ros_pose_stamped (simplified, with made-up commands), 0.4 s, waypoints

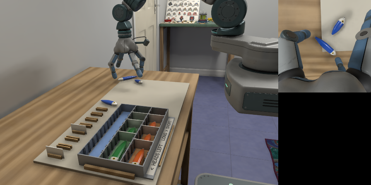R 583 -152 38, -6 6 -100, 73 69 0, 110, tips 0 -64 158, 124 0 138, 0 64 157, -124 0 139. Base. Camera 235 796 370, 28 -88 -39, -96 -29 -4
pose: {position: {x: 0.5826, y: -0.1519, z: 0.0382}, orientation: {x: -0.396, y: -0.917, z: -0.017, w: 0.038}}
gripper: {position: 0.1097}
thumb: {thumb_x: 0.0000, thumb_y: -0.0643, thumb_z: 0.1577}
index: {index_x: 0.1237, index_y: 0.0000, index_z: 0.1385}
middle: {middle_x: 0.0000, middle_y: 0.0644, middle_z: 0.1574}
ring: {ring_x: -0.1236, ring_y: 0.0000, ring_z: 0.1385}
base: {forward: 0.0000, left: 0.0000, turn_left: 0.000}

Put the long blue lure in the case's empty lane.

pose: {position: {x: 0.5850, y: -0.1454, z: 0.0227}, orientation: {x: -0.396, y: -0.917, z: -0.017, w: 0.038}}
gripper: {position: 0.0996}
thumb: {thumb_x: 0.0000, thumb_y: -0.0593, thumb_z: 0.1577}
index: {index_x: 0.1235, index_y: 0.0000, index_z: 0.1383}
middle: {middle_x: 0.0000, middle_y: 0.0594, middle_z: 0.1574}
ring: {ring_x: -0.1238, ring_y: 0.0000, ring_z: 0.1383}
